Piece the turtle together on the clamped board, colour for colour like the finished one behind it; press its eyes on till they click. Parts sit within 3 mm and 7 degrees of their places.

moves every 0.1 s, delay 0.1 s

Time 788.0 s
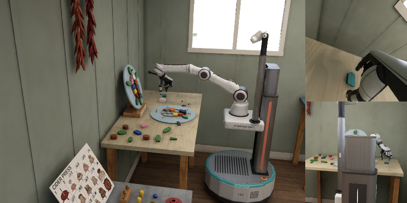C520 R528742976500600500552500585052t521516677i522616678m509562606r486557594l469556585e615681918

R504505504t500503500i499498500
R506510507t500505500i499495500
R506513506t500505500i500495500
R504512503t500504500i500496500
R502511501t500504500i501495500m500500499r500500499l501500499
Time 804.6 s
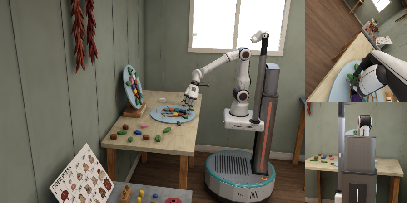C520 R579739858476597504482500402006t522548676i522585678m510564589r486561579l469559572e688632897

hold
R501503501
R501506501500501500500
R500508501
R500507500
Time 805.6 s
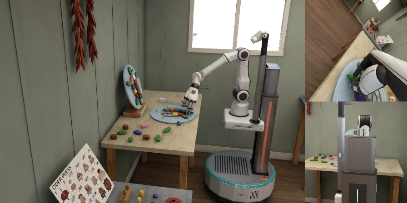C520 R580747858477597505482500402006t522547676i522584678m510564589r486561579l469559572e685632897

hold
hold
R500499501
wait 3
R500500501
hold
hold
Rt501507498
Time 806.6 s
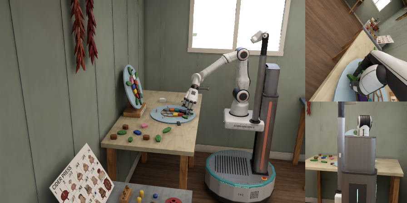C520 R579747859477597505482500402006t522547676i522585678m510564589r486561579l469559572e684632897

hold
Rt500504499i500497499
R500500500t500499500i500499500
Ri500501500
Rt500498500i500502500
R501499501t500498500i500503500
Rt500497500i499503500
R500498501t500492500i499509500m500497504r500498505l501497503
Rt500487500i499514500m500499505l501497505
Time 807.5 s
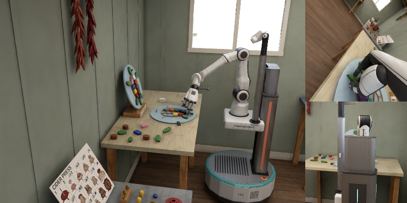C520 R579747859477597505482500402012t522543676i522588678m510564589r486561580l469559572e684632897

R500493500t500484500i500517500m499499510r500498509l501498508
R501485500t500484500i500516500m499501507r500498507l500499506
R501474501m499500508r500500505l500499505
R501465501m500499506r500500503
R500463501m500499505r500500503l501500503
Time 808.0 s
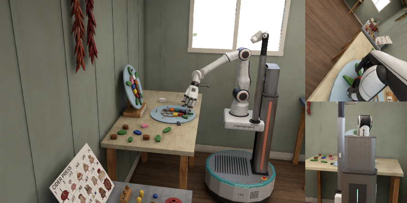C520 R579737859476597504482500402044t522522676i521611678m509562603r486558591l469555583e690632897

R500469500
R500480500r500499502
R501491501
hold
R500500501
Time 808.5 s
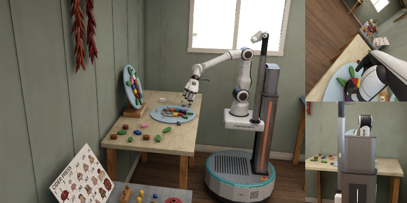C520 R579727859476597505482500402044t522521676i521611678m509562605r486557594l470556585e693632897

hold
hold
hold
B501505500
B503512500
B505521500
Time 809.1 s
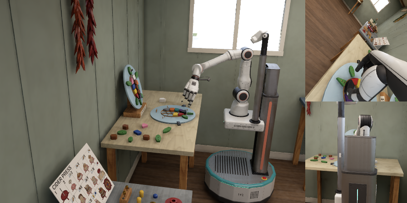C520 R579727858476597504482500402045t522521676i521611678m509562605r486557594l470556585e692632895

B507529500
B509536500
B510543500
B512549501
B513554501
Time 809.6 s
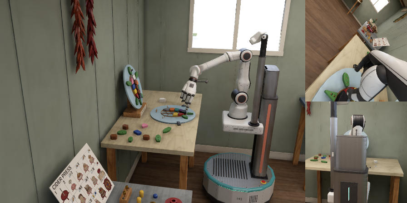C520 R571727839476597504482500402045t522521676i521611678m509562605r486557594l470556585e683632875

B514558500
B515562500
B516566501
B516567501
B516567500
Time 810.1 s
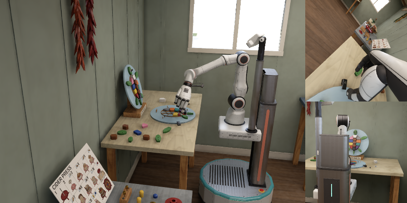C520 R558728810476597504482500402045t522521676i521611678m509562605r486557594l470556585e672632850

B516567500
B516565500
B515562500
B514558500
B513554501
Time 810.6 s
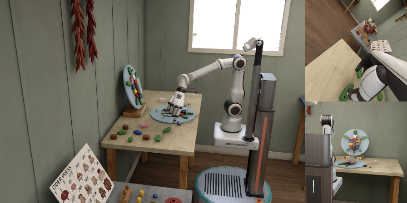C520 R542728773477597505482500402045t522521676i521611678m509562605r486557594l470556585e654632809

B511547501
B510540500
B509534500
B507527500
B504518500
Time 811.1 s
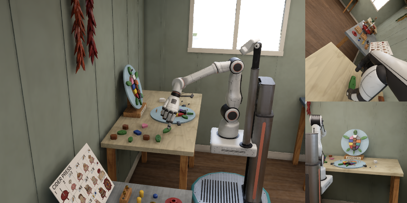C520 R532728751477597505482500402045t522521676i521611678m509562605r486557594l470556585e645632789

B502510500
hold
hold
hold
hold
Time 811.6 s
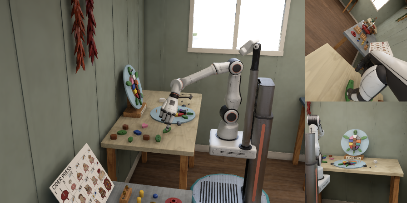C520 R531728748477597505482500402045t522521676i521611678m509562605r486557594l470556585e644632787

R489500501500506499500
R476501502499513498500
R462503501499519497500
R452504502499525497500
R447503502498528498500
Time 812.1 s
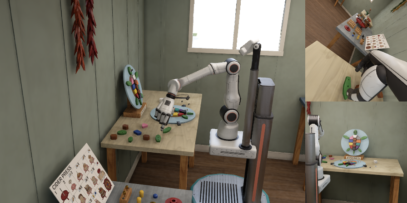C520 R521728748481598508465501406045t522521676i521611678m509562605r486557594l470556585e637632786

R444503502498529499500
R445503503498528499500
R448503502497527500500
R449502502497527501500
R449502503497527501500
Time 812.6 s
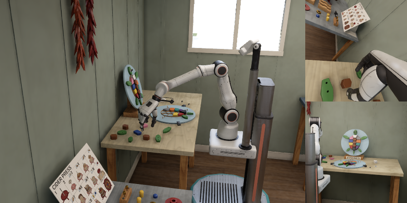C520 R492731749493599511423502437045t522521676i521611678m509562605r486557594l470556585e616636783

R448503503497527501500
R448503503497527501500
R447503503497528501500
R447503503497528502500
R446504503497528502500
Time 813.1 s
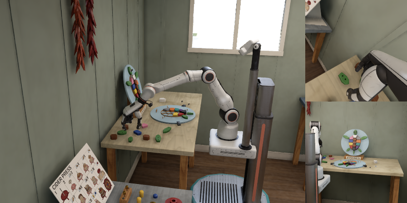C520 R461733750501600505401502489045t522521676i521611678m509562605r486557594l470556585e589651776

R451506504498526503500
R458509504499523503500
R471511503499516502500
R483513502499509502500
R492508501500505502500
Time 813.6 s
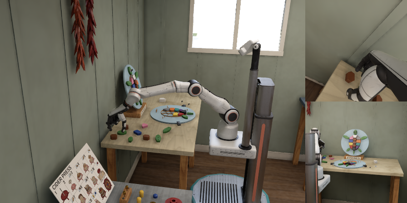C520 R440738751502600500404502527044t522521676i521611678m509562605r486557594l470556585e573668771

hold
hold
hold
hold
hold
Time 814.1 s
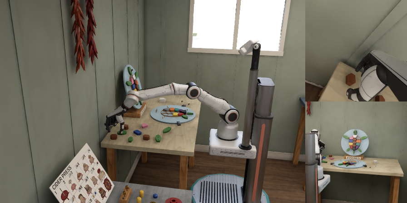C520 R437740751500600500405500531044t522521676i521611678m509562605r486557594l470556585e571671770

R502499501
hold
hold
hold
R497503502t500506500i500496500
R494507504
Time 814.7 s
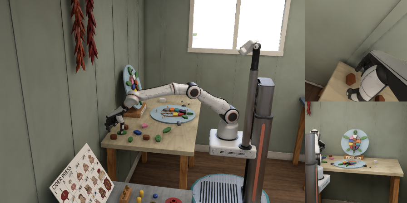C520 R437741751500600500405500531043t522522676i521611678m509562605r486557594l470556585e571672770

R495511504t500505500i500496500
R498509502i500499500
R500509501t500507499i500493499m500500498r500500498l500500498
R501508501t500501500i500499500m501500500r499500500l501500500
R501505501t500506500i500494500m500500499r500500499l500500499
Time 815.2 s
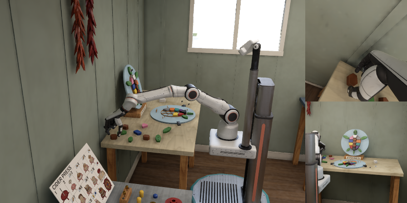C520 R435746752500600500405500531032t522530676i522604677m509562604r486557593l470556584e569674770

Rt500497501i500501501m500500501r500500501l500500501
hold
hold
Rt500504500i500497500
Rt500510500i500491500
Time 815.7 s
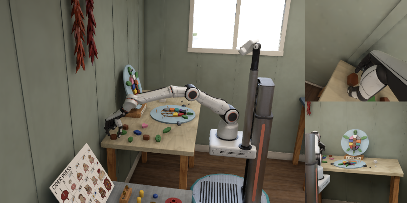C520 R435747752500600500405500531033t522529677i522604678m509562605r486557594l470556585e569675770

Rt500502500i500499500
Rt500506499i500494499m500500499r500500499l501500499
Rt500512497i501488497m500500496r500500496l501500496
Rt501519496i502481496m500500495r500500496
R501497501m500500495r500500496l501501496
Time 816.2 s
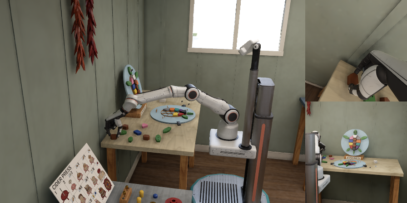C520 R435747752500600500405500531022t522537676i522597678m509562602r486557591l470556582e569675770

R501488501m500500495r500500496l501501496
R502478501m500500496r500500496
R504472503m500500496r500501496l500501497
R508473506500503500500m500500496r500501496l500501497
R519477516500508500500m500500496r499501496l500501497
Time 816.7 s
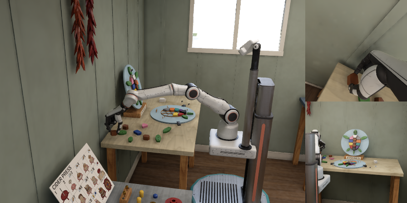C520 R437737753500600500406500533021t522537676i522597678m509562594r486557584l470558576e571671771

R531482527500513500500m500501496r499501497l500501497
R540489536500517500500
R545495540500519499500m500502498r500502498l500501498
R548499542501520499500
R548500543501521499500
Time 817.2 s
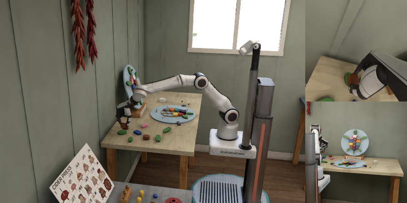C520 R457732772498600499420499560022t522537676i522597678m509564590r486559580l469559572e588652776

R549500543501521498500m500500499r499502499
R549500544501521498500
R547499543501521498500
R549500544501522498500
R548500542501521498500
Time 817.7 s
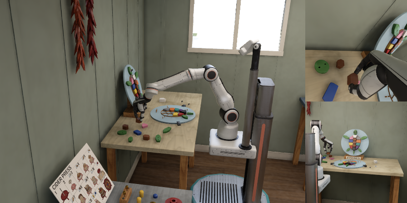C520 R483732795498600499450500587022t522537676i522597678m509564589r485561579l469559572e604641782

R548500543501521498500
R547499542500520498500
R548500543500521498500
R549500543501522498500
R549500543501521498500
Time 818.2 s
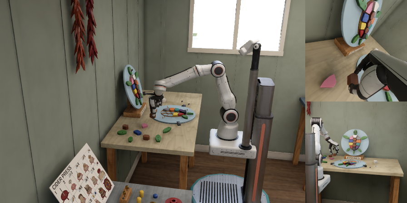C520 R508732819498600499488501599022t521537676i522597678m509564589r485561579l469559572e617636787

R547500542501520498500
R548500542501521498500
R549500543501522498500
R548499543500521498500
R547500542500521498500
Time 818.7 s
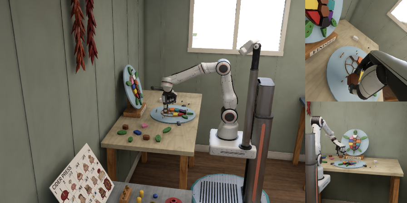C520 R531732839499600499522501598022t522537676i522597678m509564589r485561579l469559572e625634790

R548501542501521498500
R544502539501520498500
R539504534501517498500
R528509525501513499500
R517511515501508499500
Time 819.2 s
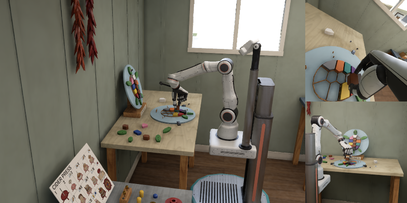C520 R555734861499600499556502583022t522537676i522597678m509564589r485561579l469559572e630633792

R508508507
hold
hold
hold
hold
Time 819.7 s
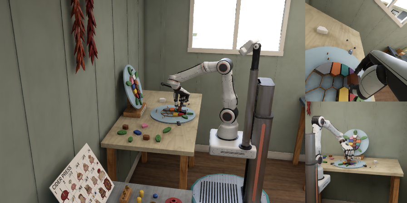C520 R557736863500600500558500581022t522537676i522597678m509564589r485561579l469559572e629633793

hold
R500500500
hold
Rt502517496
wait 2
R500502500
R499505500500501500500
R500507500
R500507500
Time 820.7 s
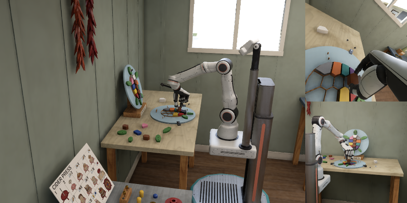C520 R557737863500600500559500581022t522537676i522597678m509564589r485561579l469559572e628634794

R501507500
R501508499
R501508499
R500507500
R500504500
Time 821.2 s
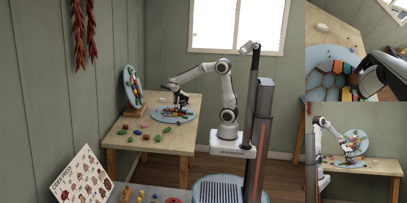C520 R557742863500600500559500581022t522537676i522597678m509564589r485561579l469559572e626634795

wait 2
R501499500t501508498i501492498
Rt500499500i500499500
Ri500501500
Rt500499500i500502500
Rt500499500i500502500
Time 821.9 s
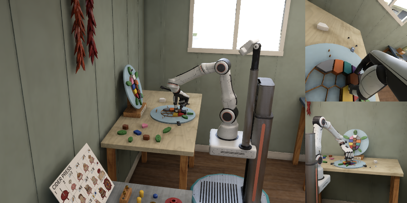C520 R557743863500600500559500581025t522535677i522598678m509564589r485561579l469559572e626634795

Rt500498500i500502500
R500498500t500491500i500508500m500499506r500500504l501498504
R500497499t500488500i500510500m500499508r500498505l500498505
R499490496500498500500m500499508r500497510l501498508
R497483491500495500500m500500508l501498506
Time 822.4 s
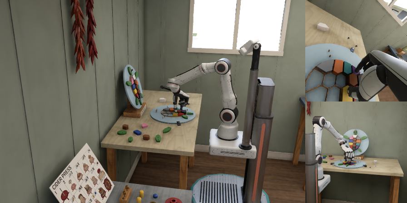C520 R556742862500600500559500581039t522525677i522608678m509563595r486559584l469557576e626634795

R492484476500487500500m500499508r500501505l500500504
R487491461500480500500r500500503l500500502
R483495451500475500500i500501500m500500503r500500503l501500502
R480497446500472500500
R480499443499470500500r500499502l501500502
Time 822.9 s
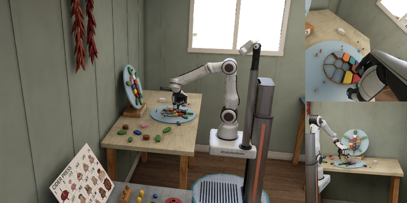C520 R550736844501600501528499596043t522522676i522610678m509562605r486558593l469556583e636632789

R480500443499470501500l501500501
R479500442498469501500
R479500442498470501500
R479499443498470501500
R479499443498469500500
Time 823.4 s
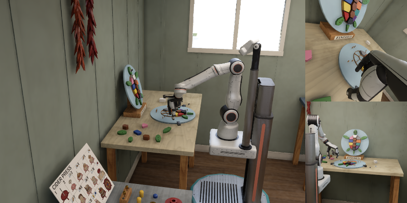C520 R537736809500600502466498594043t522522676i522611678m509562605r486557594l470556584e648632787

R480500443498470500500
R480500444498471501500
R479500443497470501500
R479500443497469501500
R479500444498470501500
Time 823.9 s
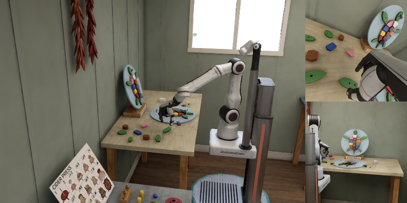C520 R527736780501600502424500565043t522522676i522611678m509562605r486557594l470556584e647632788

R479500445498471501500
R481503449498473500500
R483507457497477501500
R488512470497484501500
R494514485498491501500
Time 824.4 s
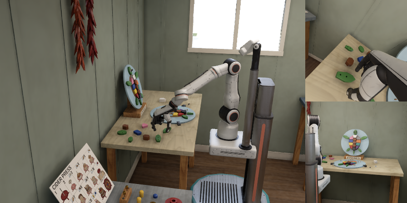C520 R517740752501600502402500520043t522522676i522611678m509562605r486557594l470556584e637632785

R498510494
hold
hold
hold
hold
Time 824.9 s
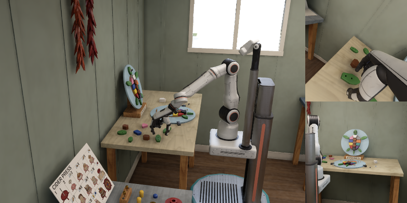C520 R517742750500600500401500517043t522522676i522611678m509562605r486557594l470556584e636632784

hold
R500499502
hold
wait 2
R497505501t500506500i500495500
R493511501
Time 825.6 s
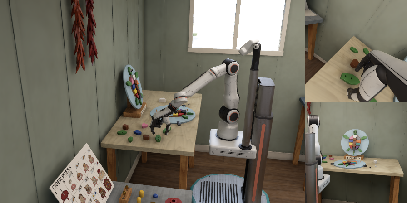C520 R516742751500600500401500517043t522522677i522611678m509562605r486557594l470556584e635632784

R494513501i500496500
R497512501
R500511502t500507499i500493499m500500498r500500497l500500498
R500510501t500501500i500499500m500500501r500500499l500499500
Rt500507499i500493499m500500499r500500498l500500499
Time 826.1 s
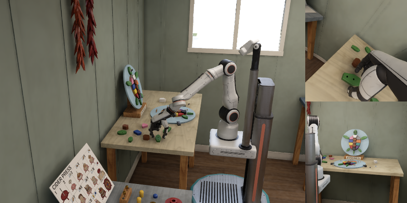C520 R514749751500600500401500517033t522529676i522604678m509562604r486557593l470556584e631633782

R501501500t500497501i500502501m500500501r500500501l500500502
hold
hold
Rt499503500i499497500l501500500
Rt499510500i499491500
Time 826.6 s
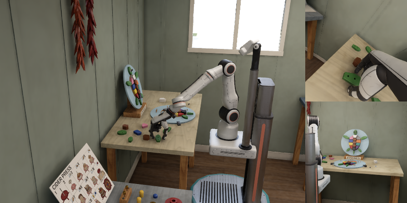C520 R514750751500600500401500517033t522529677i522604678m509562605r486557593l469556585e630633782

Rt500503499i500498499
Rt501507499i501493499m500500499r500500499l500500499
Rt500502500i500496500m499500501r500500501l500499500
Rr500500501l500500501
Rt500502499i500497499m499500500r500501500l501500500
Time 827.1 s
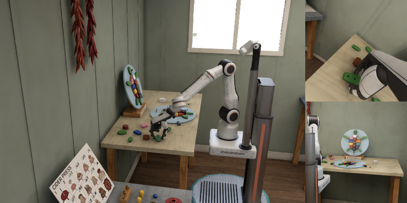C520 R514750751500600500401500517022t521537677i522597678m509562605r486557594l470555584e630633782

Rt501510497i501491497m500500496r500500496l501501497
Rt502516496i502485496
Rm501500495r500500496l501501496
R501498501t501516496i502485496m500500495r500500496l501501496
R500489501r500500496
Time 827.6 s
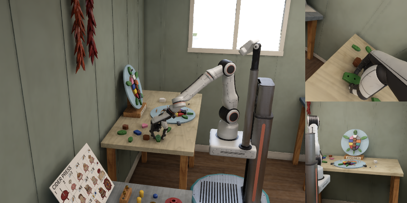C520 R514750751500600500401500517019t522538676i522595677m509562600r486557589l470557581e630633782

R500479501m500500496r500501496l500501497
R501473504m500500496r500501496l500501497
R502472509
R504476523500499500500m500500496r499501496l500501497
R506483538
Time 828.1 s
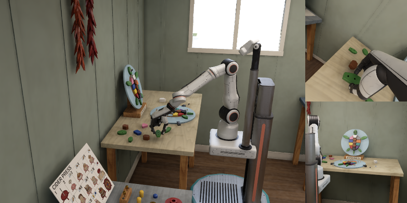C520 R514740753500600500401499517019t521538676i522595677m509562594r486558584l470558576e636632784

R508491551499498500500m500501497l500501497
R509497557m500502498r500502498
R509499561501499500500
R509499563501498499500
R509500562501498499500m500500499r499502499
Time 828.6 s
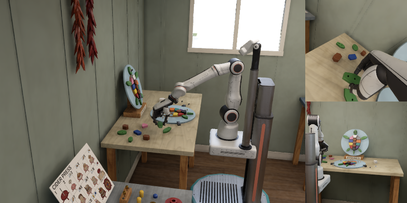C520 R518736783500600499401500514020t521538676i522595677m509564590r486560580l469559572e647632787

R509500563501498500500
R509500562
R509500562501499500500
R509500563502498500500
R510501562502498500500
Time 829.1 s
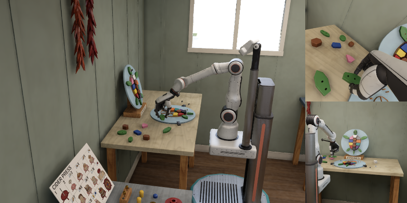C520 R522736814500600499401500511020t521538676i522595677m509564589r485561579l469559572e646632786

R510501561501498499500
R509501561501498499500
R509501562
R509501562501499500500
R509500560501498500500
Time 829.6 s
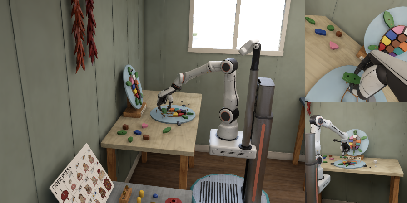C520 R527736852500600499400500507020t521538676i522595677m509564589r485561579l469559572e633633796

R509500561
R509500560501498500500
R509501559
R509504556501499500500
R508507547501499500500
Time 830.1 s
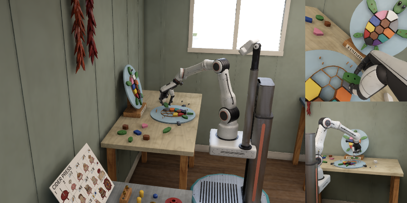C520 R531736885500600499400500503020t521538676i522595677m509564589r485561579l469559572e623639815

R505511532
R503513518
R501509506502500500500
hold
hold
